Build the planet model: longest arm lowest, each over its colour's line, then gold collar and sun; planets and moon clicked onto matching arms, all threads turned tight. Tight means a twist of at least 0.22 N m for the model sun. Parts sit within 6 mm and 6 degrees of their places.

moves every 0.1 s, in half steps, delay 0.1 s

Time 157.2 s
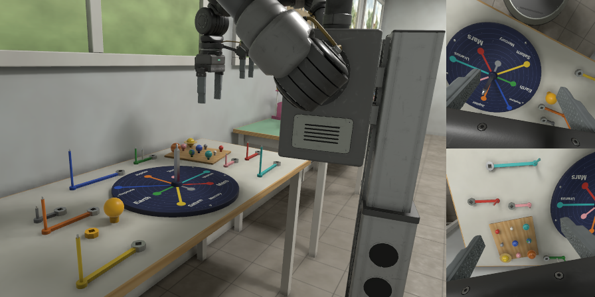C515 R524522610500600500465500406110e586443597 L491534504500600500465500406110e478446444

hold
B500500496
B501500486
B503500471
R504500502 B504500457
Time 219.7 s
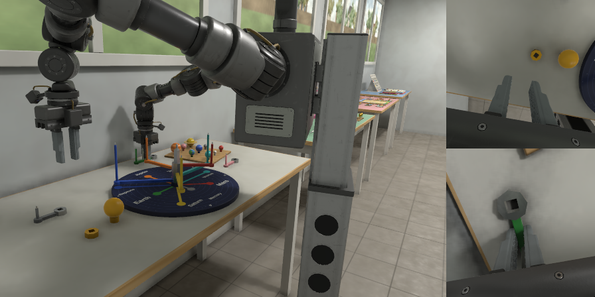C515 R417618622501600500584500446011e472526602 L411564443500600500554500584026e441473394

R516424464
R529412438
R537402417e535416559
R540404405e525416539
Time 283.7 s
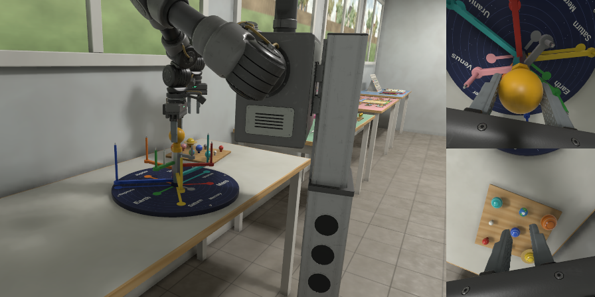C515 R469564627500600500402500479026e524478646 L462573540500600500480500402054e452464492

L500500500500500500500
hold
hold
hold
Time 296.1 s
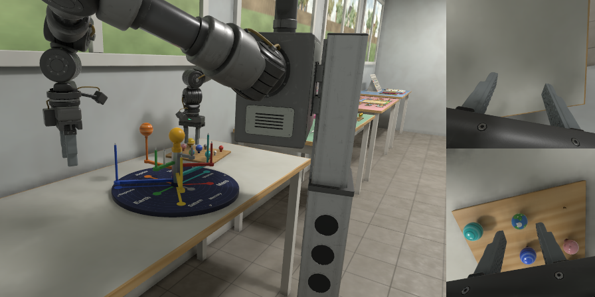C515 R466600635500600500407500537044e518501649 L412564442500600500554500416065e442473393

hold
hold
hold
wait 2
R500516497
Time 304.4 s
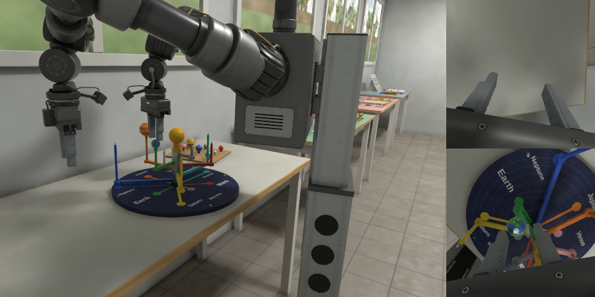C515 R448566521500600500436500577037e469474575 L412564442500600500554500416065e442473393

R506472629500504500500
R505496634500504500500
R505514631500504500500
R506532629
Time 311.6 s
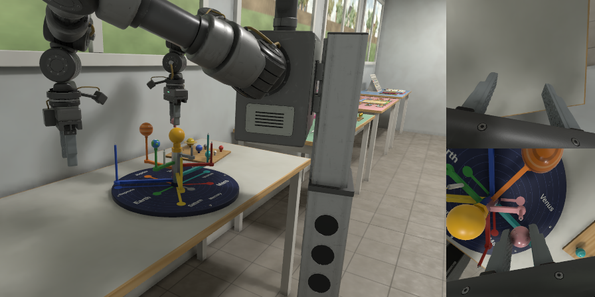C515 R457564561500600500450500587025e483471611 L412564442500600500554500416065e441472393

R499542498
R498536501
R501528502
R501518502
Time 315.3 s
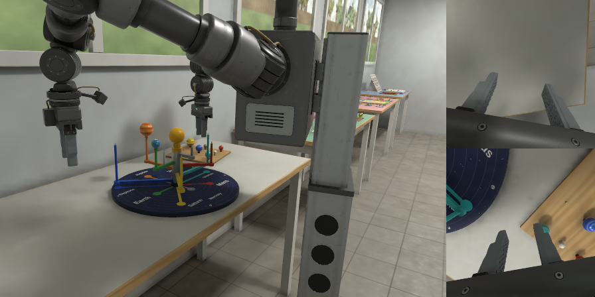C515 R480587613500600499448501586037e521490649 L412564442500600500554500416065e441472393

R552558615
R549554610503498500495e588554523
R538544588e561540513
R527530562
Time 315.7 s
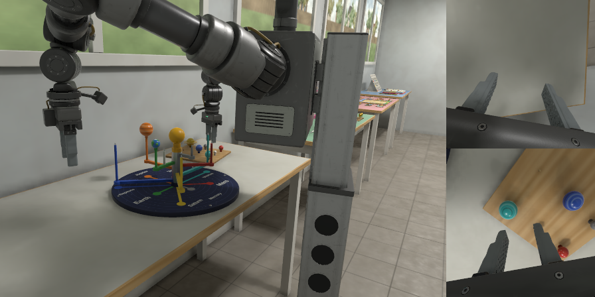C515 R490598636500600499448501585035e540501656 L412564442500600500554500416065e441472393

R512514531
R505504511500500500500
hold
hold
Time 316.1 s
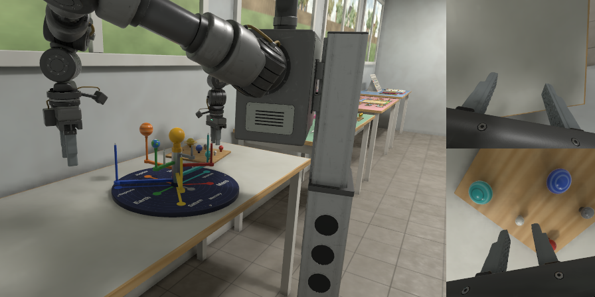C515 R494602645500600500447500585032e546504657 L412564442500600500554500416065e441472393

hold
hold
R499500498
hold
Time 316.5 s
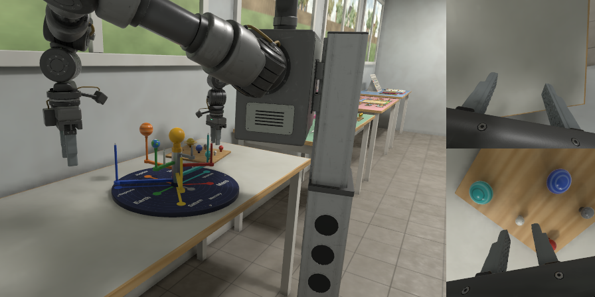C515 R494602644500600500447500585032e546504657 L412564442500600500554500416065e441472393

hold
hold
R500518500
R500534500
R502550499
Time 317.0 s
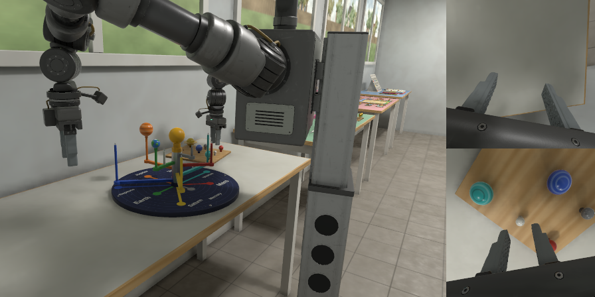C515 R493603644500600500447500585032e545505657 L412564442500600500554500416065e441472393

R500552500e489532498
R502544499e492528499
R500530500e492520499
R499514498e494508499
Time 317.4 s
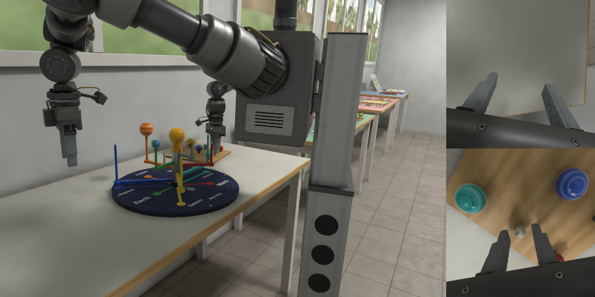C515 R494613644501600500447500585032e543510656 L412564442500600500554500416065e441472393

R500506500
hold
R501498502500500500468
R500500500
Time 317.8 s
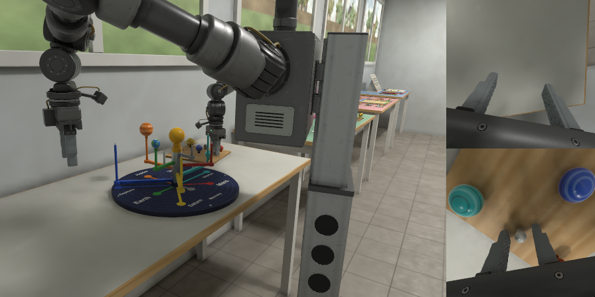C515 R494615644500600500447500585032e542511656 L412564442500600500554500416065e441472393

hold
hold
hold
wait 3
R500476497
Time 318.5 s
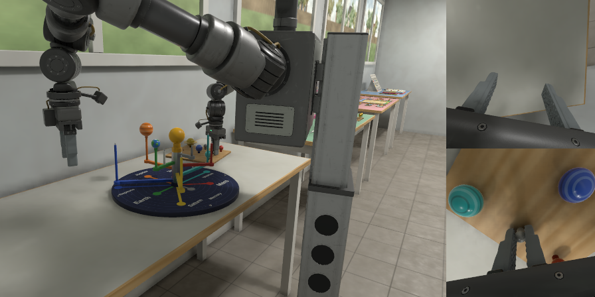C515 R494615644500600500447500585014e542511656 L412564442500600500554500416065e441472393

R497450490500498500500
R487426465500496500500
R478420435500494500500
R467424406500494500500
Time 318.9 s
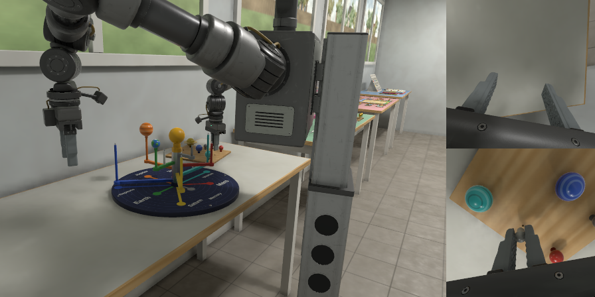C515 R493607642500600500446500584014e544508656 L412564442500600500554500416065e441472393

R460434389499492498500
R458442383499492498500e407460476
R457442381500490500500e398448467
R459442380500490500500e393438456
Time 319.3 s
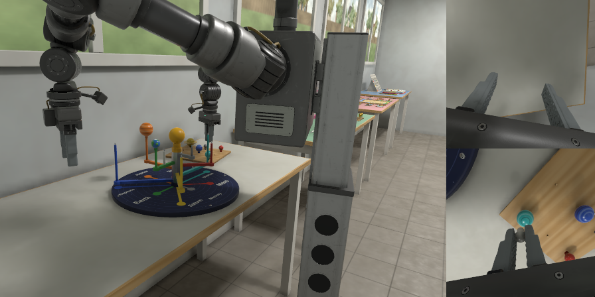C515 R486593621500600500442500582014e531502654 L412564442500600500554500416065e441472393

R461444380499492498500e393442446
R460442381499492498500e395434435
R459442380499490498500e396428422
R458442383500490500500e405428415
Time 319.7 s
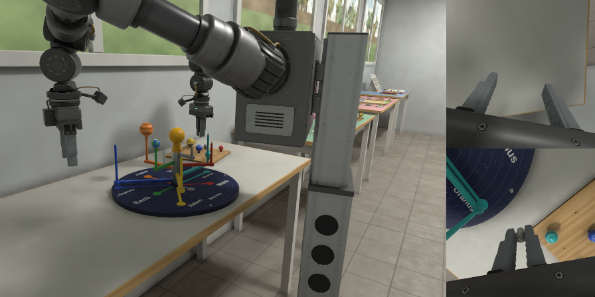C515 R478581598500600500437500578014e510489643 L412564442500600500554500416065e441472393

R459442380498492501500e415440411
R461444383498492501500e426450410
R460442381500490500500e430452405
R458442383500490500500e439450401
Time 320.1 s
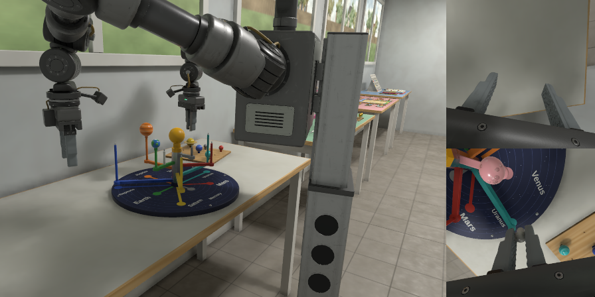C515 R470570574500600500433500574014e492477625 L412564442500600500554500416065e441472393

R459446380500492500500e446454396
R457454378498492501500e452460392
R460468379500490500500
R463496389500490500500
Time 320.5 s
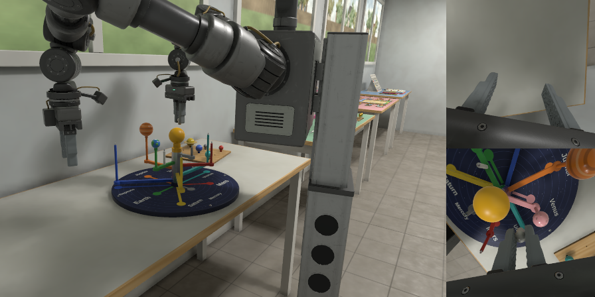C515 R462559551500600501428500570014e481468604 L412564442500600500554500416065e441472393

R467524406497492500500
R473544428
R481546452498496501500
R489538471
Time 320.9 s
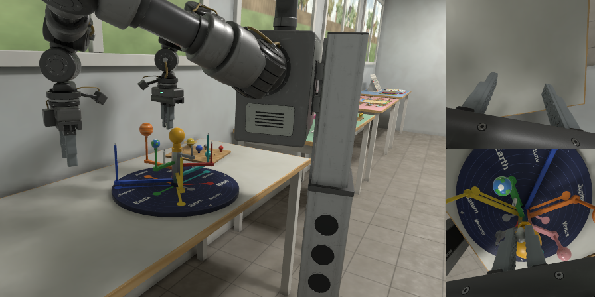C515 R455562531501600500425501566014e472470586 L412564442500600500554500416065e441472393

R496524483
R499512491
hold
hold
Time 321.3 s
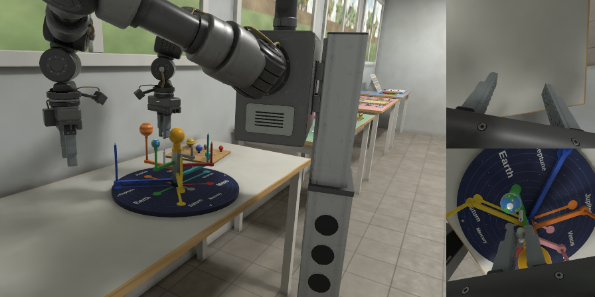C515 R453568526500600500424500565014e469474581 L412564442500600500554500416065e441472393

hold
hold
R501516502
R500532503
R498540501
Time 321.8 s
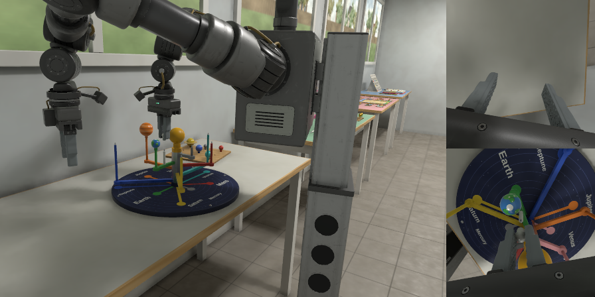C515 R454570526500600500424500565014e469475581 L412564442500600500554500416065e441472393

R498534501
R500526500
R502520499
hold
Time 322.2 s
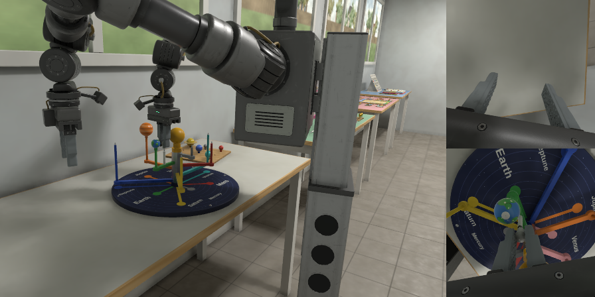C515 R453576527500600500424500565014e467480580 L412564442500600500554500416065e441472393

hold
hold
R500506500
R500512500
R501516502
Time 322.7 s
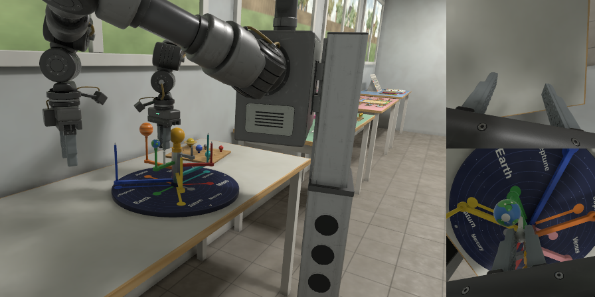C515 R453577526500600500424500565014e467482580 L412564442500600500554500416065e441472393

R500518500
R500522500
R500528500
hold
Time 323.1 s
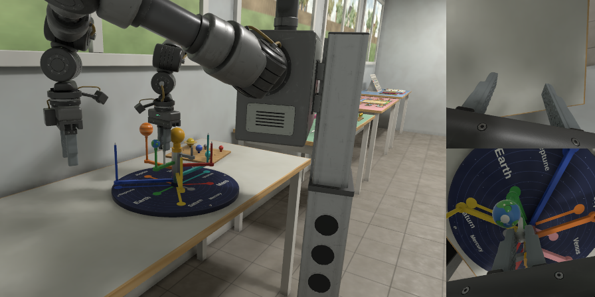C515 R453578526500600500424500565014e466483580 L413564442500600500554500416065e441472393

hold
hold
hold
R501510502
R501498502500500497511
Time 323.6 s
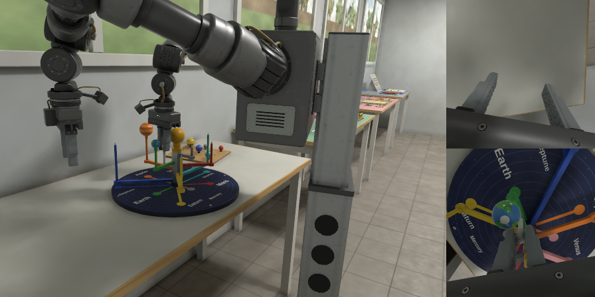C515 R453579526499600500424500565014e466483580 L413564442500600500554500416065e441472393

R501494502
R500494500500500500500
hold
R503494500
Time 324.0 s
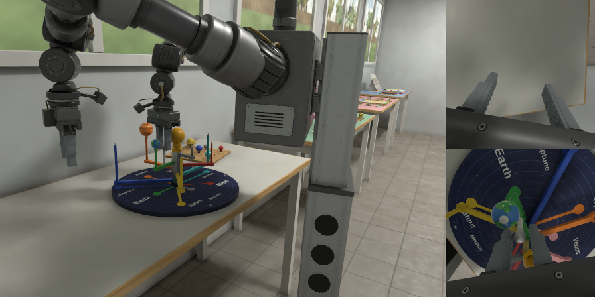C515 R453578526500600500424500565025e466482580 L412564442500600500554500416065e441472393

R501476504
R500452510
R505422531500498500500e530436532
R512406558500494500525e545424556
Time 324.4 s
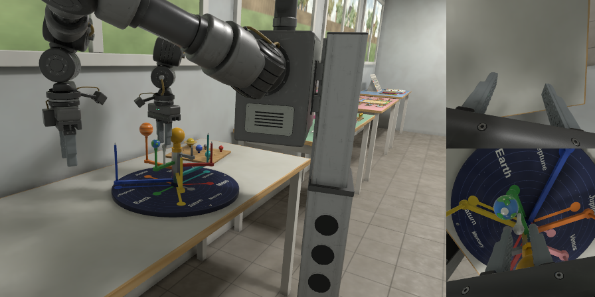C515 R453572528500600500424500565025e468479581 L412564442500600500554500416065e441472393

R517420593500492500500e554436587
R520452618500492500500e557464604
R520492631500492500500e556494613
R521522633500490497500e553516609
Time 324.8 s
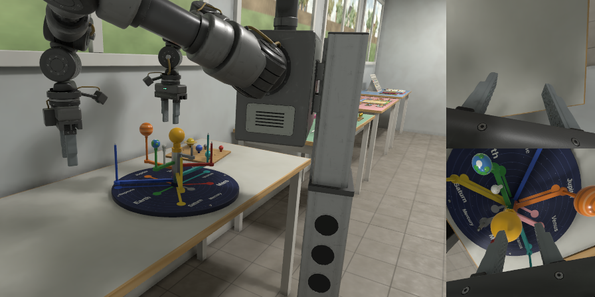C515 R456558546499600500421500561047e477467597 L412564442500600500554500416065e441472393

R521544630500490497500e551534606
R522550627502490499500e554540599
R523552626501492502500e559542593
R523554629500492500500e565540588
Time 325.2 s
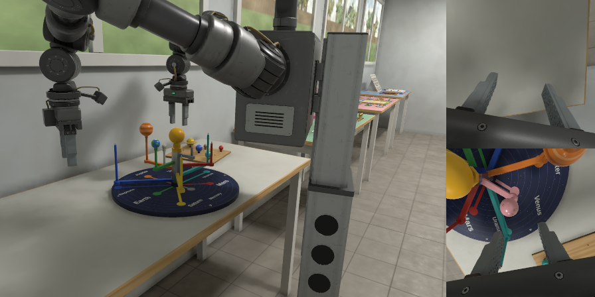C515 R461568575500600500416500555050e491474623 L412564442500600500554500416065e441472393

R522552627500492500500e568542582
R522554627502490499500e568544575
R520554625503490500500e570546568
R520552625501490502500e572542559
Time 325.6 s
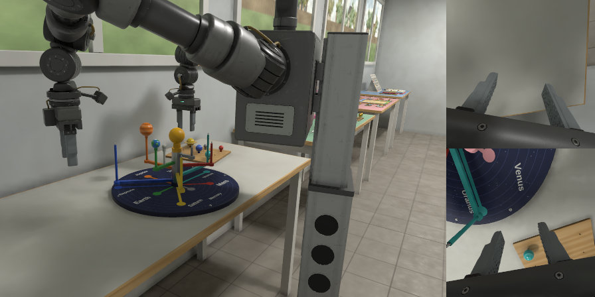C515 R465578601500600500413500549050e505483638 L412564442500600500554500416065e441472393

R522552624500492500500e568542550
R522552627500492500500
R520554628500490500500e562550539
R520552625501490502500e558550533
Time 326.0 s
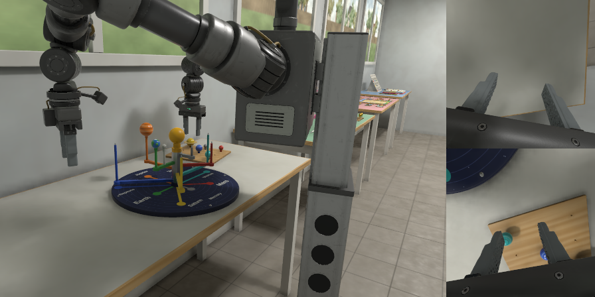C515 R469588622500600499411501545050e515489646 L412564442500600500554500416065e441472393

R521552623503490500500e549550527
R519548617501492502500e541546520
R513536591501494502500e525534511
R510526566500496500500
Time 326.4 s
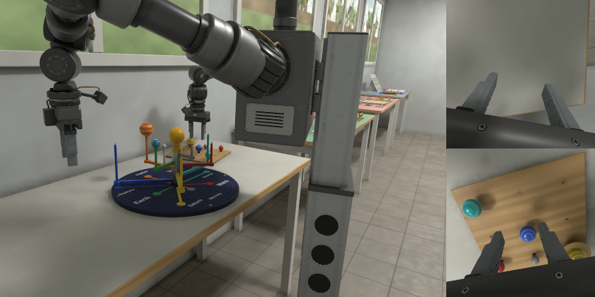C515 R473598646500600499408500539050e525499652 L412564442500600500554500416065e441472393

R502510530
R503504510503498500500
hold
hold
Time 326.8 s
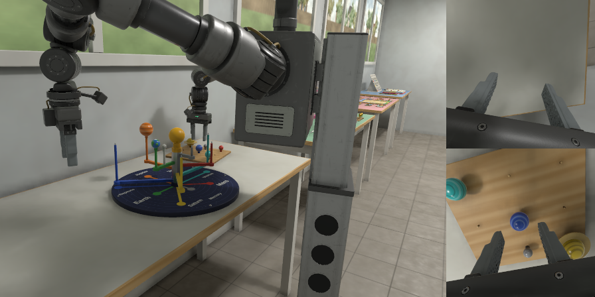C515 R474600652500600500407500537050e527502653 L412564442500600500554500416065e441472393

hold
R500518500
R500536497
R502550499
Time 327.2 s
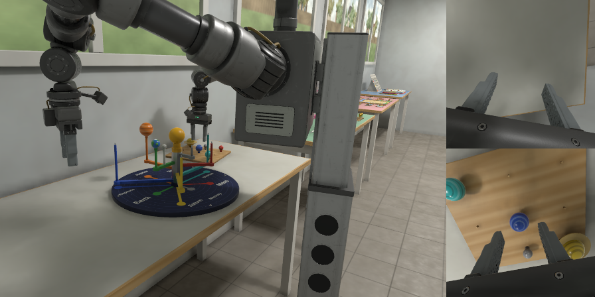C515 R474602652500600500407500537050e527502653 L412564442500600500554500416065e441472393

R500550500
R500544500
R502532499
R502516499
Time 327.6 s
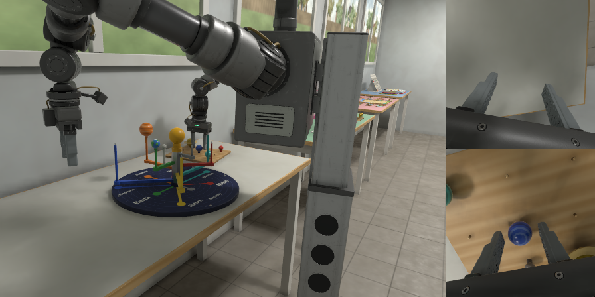C515 R474612652500600500407500537050e525508652 L412564442500600500554500416065e441472393

hold
hold
R500500500500500500469
hold
hold
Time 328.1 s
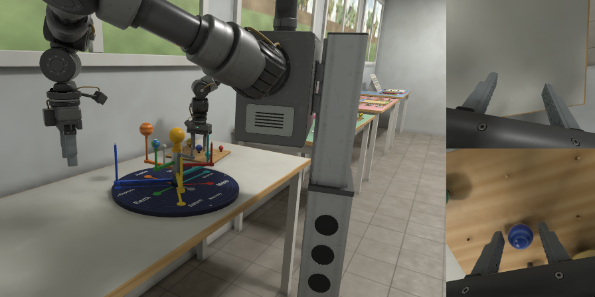C515 R474613652500600500407500537050e525508652 L412564442500600500554500416065e441472393

hold
hold
hold
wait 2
R499476498
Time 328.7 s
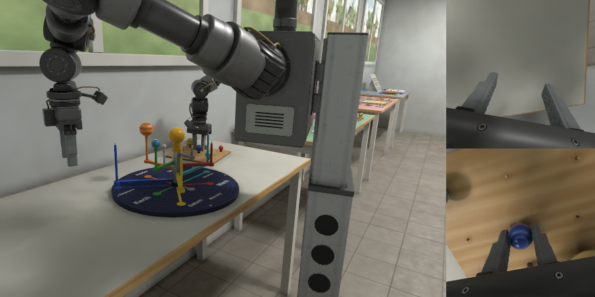C515 R474613652500600500407500537031e525509652 L412564442500600500554500416065e441472393

R496450491
R482426468
R470420440499500498500
R456422414
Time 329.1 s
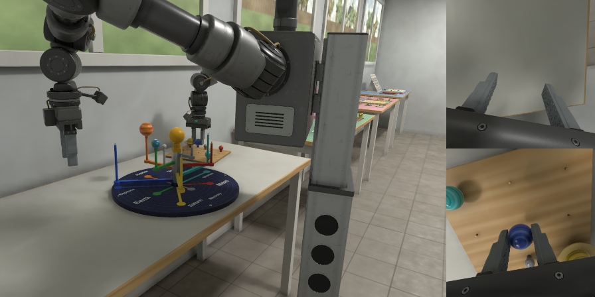C515 R471601647499600500407499537031e525502652 L412564442500600500554500416065e441472393

R448434399e441458473
R444440390
R445442392500498500500
R446440389
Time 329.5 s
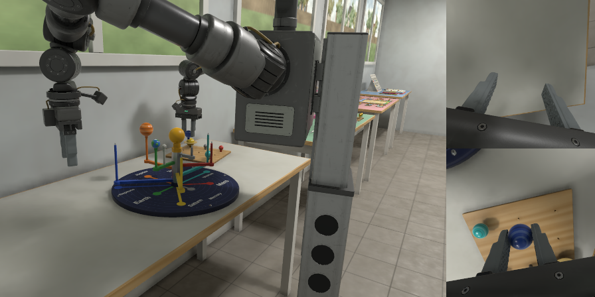C515 R462589629500600500407500537031e516496648 L412564442500600500554500416065e441472393

R445440392e427460449
R444442390e422446435
R442442391e426444430
R445442392e432452428
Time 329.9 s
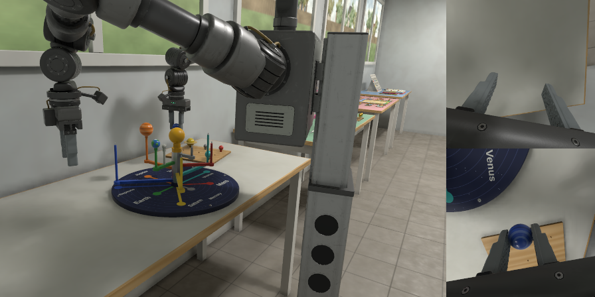C515 R451578607500600500407500537031e501488637 L412564442500600500554500416065e441472393

R447440391e436448420
R446442393e440444412
R446442393500498500500e444450407
R445442392e448462407
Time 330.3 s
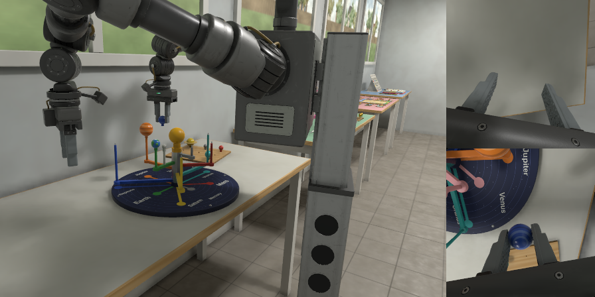C515 R439565583500600500407500536031e485475617 L412564442500600500554500416065e441472393

R443446389e451466400
R442458387e453464386
R440474385e455476382
R441496382498498501500e454500380
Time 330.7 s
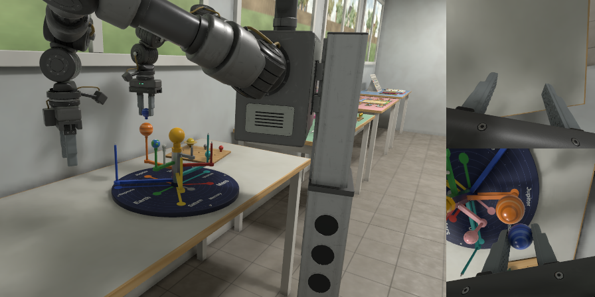C515 R429556563500600500407500536031e478470601 L412564442500600500554500416065e441472393

R440514385
R446524396
R452522409
R461518425
